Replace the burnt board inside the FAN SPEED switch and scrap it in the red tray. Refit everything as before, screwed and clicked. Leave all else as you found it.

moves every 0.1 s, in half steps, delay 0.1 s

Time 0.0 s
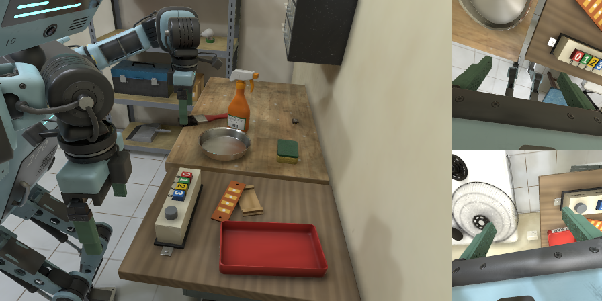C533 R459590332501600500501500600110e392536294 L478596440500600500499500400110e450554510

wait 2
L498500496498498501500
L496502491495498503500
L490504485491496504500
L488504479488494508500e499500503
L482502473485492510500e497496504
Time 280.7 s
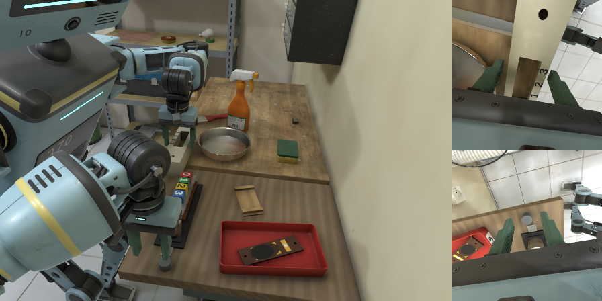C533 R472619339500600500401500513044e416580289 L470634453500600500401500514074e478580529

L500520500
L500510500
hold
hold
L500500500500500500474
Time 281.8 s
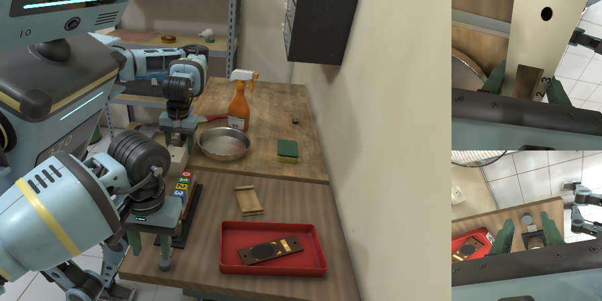C533 R472619339500600500401500513044e416580289 L470637453500600500401500514058e478582529

L500456500
L500428500
L499408498e501444493
L501408493
L501422479
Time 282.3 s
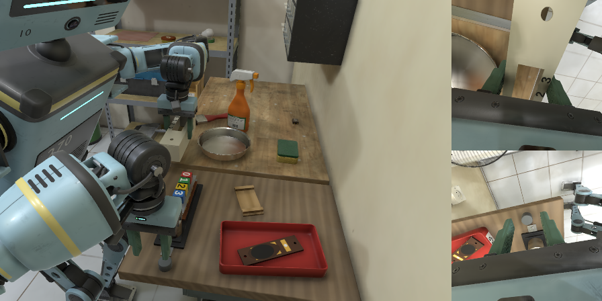C533 R472619339500600500401500513044e416579289 L470620452500600500401500514058e478574529

L506452453
L511480426
L512500405
L513508394e531490394
L514510391
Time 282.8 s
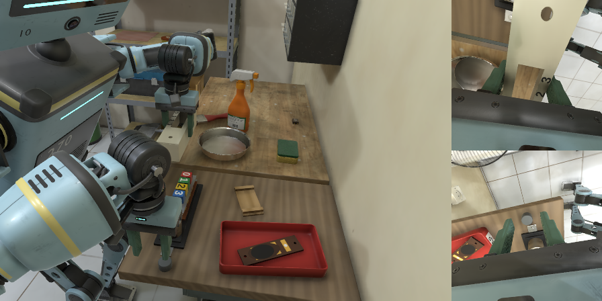C533 R472619339500600500401500513044e416579289 L473612431499600500401499513058e486566506

L514510391
L514510391
L514510391
L515510393
L513510398e488498406
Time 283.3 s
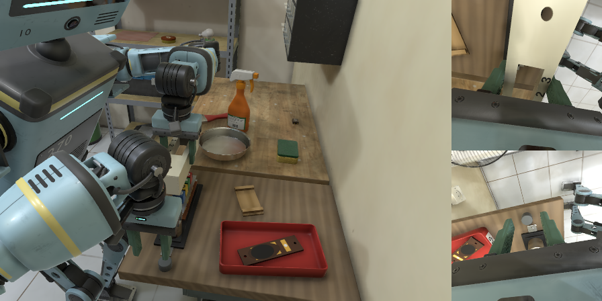C533 R472619339500600500401500513044e416579289 L477614401499600501401499513058e488567477

L511506421
L508504447
L506502475
hold
hold
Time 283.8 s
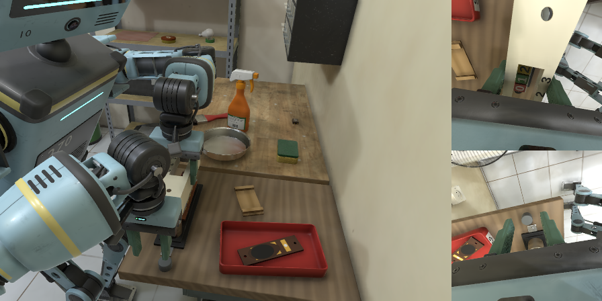C533 R472619339500600500401500513044e416580289 L479616389500600500401500513058e486567465

hold
L500512500
L500528500
L500540500
L502544499
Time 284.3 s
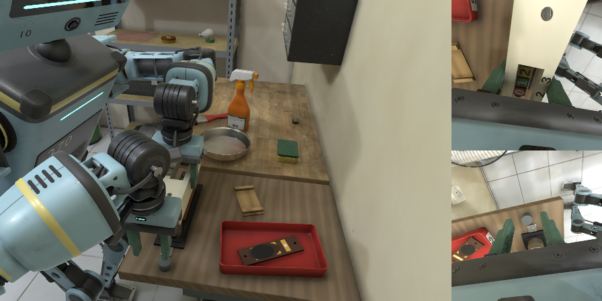C533 R472619339500600500401500513044e416580289 L479620389500600500401500514058e486569465

L500544500
L500542500
L500534500e501514502
L500522500e500506500
L500516500e500504500
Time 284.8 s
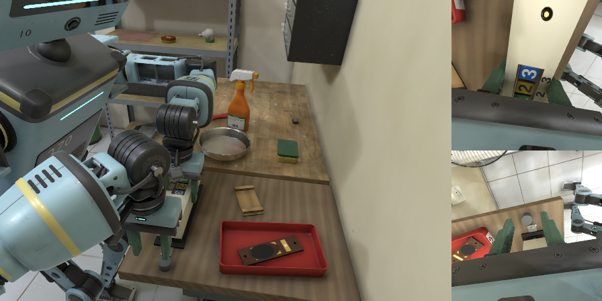C533 R472619339500600500401500513044e416579289 L479631389500600500401500513058e487575465

L500514500
L500508500
hold
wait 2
L500500500
L500506500
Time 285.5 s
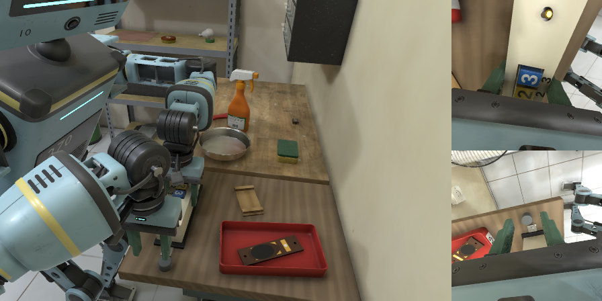C533 R472619339500600500401500513044e416579289 L479633389500600500401500514058e487576465

L500510500
L500510500
L500508500
L500510500
L500514500
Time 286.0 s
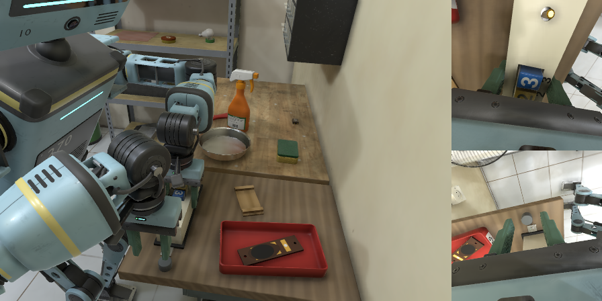C533 R472619339500600500401500513044e416579289 L479635389500600500401500514058e487577465

L500518500
L500522500
L500528500
L500532500
L500536500
L500540500
L500544500
hold
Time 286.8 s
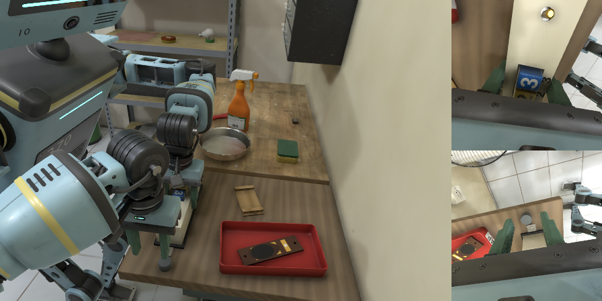C533 R472619340500600500401500513044e416579289 L479635389500600499401500514059e487578465

L504502498
L502502499
R502500499
hold
hold
hold
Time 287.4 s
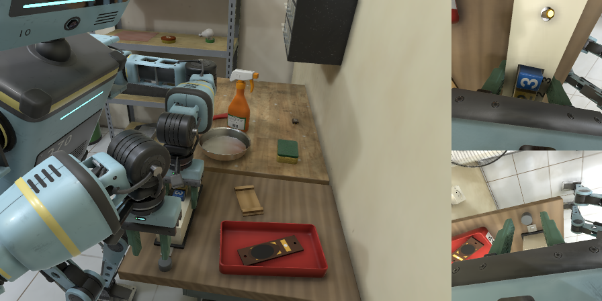C533 R472619339500600500401500513044e416579289 L479635389500600499401500514058e487578465

L500498500
L500496500
hold
hold
L500500500500500500500
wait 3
L500500500500500500516
hold
hold
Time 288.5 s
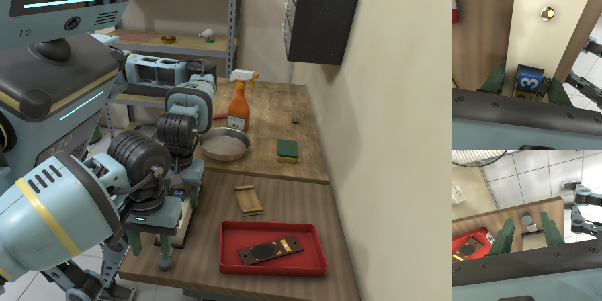C533 R472619339500600500401500513044e416579289 L479635389500600499401500513067e487578466

hold
R502504504 L500492500
R503514512 L500474500
R509528522 L500450500503500501500
R512544534 L500428504
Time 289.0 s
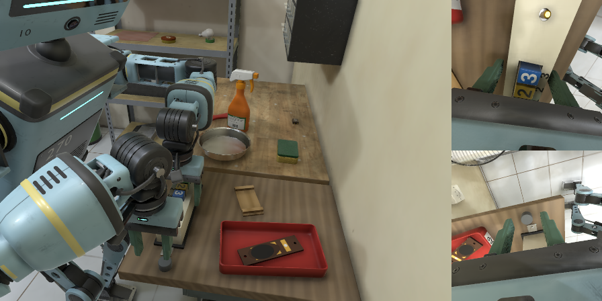C533 R473622342500600500401500513044e418581290 L479629389500600500401500513074e487575465

R514550538 L499424512
R510540531 L499444534
R507526519 L495470558500500500536e510478557
R504512509 L494492583
R502502504 L493506601
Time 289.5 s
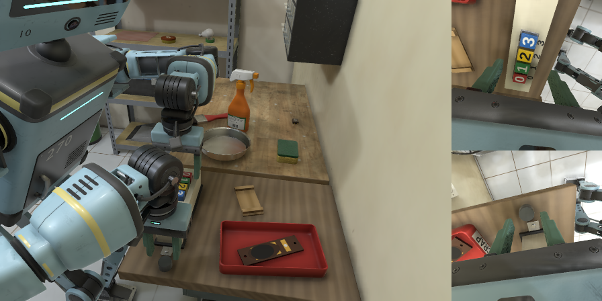C533 R475631349500600500401500513044e422585293 L478617398500600500401500514083e488568472

L494510607
L494512607
L493512604e492506606
L494510592
L496508569
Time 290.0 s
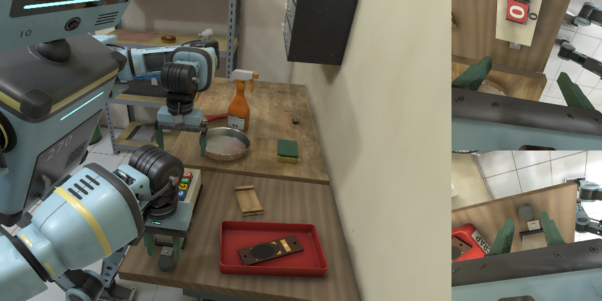C533 R476631349500600500401500513044e423585293 L476619427500600500401500513110e488571500

L497506544
hold
L500500504
hold
hold
R500516500
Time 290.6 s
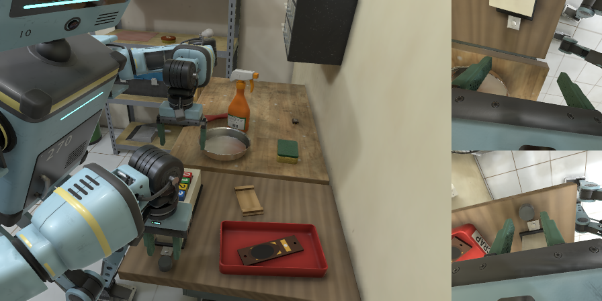C533 R476631349500600500401500513044e423585293 L475620435500600500401500513110e486572511

R500532500
R499540498
R499536498
R500524500
R500510500
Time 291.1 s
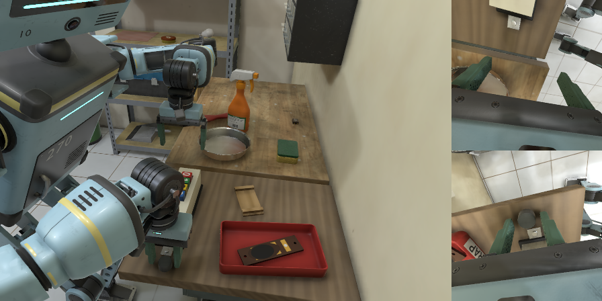C533 R476639349500600500401500513044e422589293 L475620435500600500401500513110e486572510

hold
R500502500
R500500500500502500474
R500500500
hold
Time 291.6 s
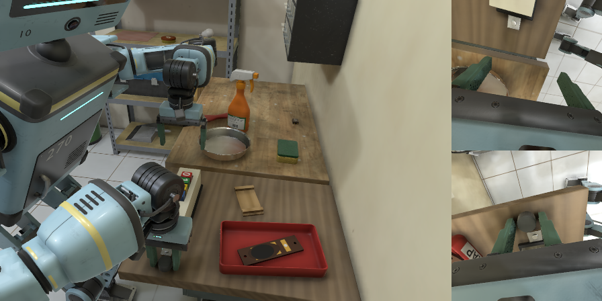C533 R476640349500600500401500514029e422590293 L475620435500600500401500513110e486572510

hold
hold
hold
R500482500e502484499
R500458500
R500428500
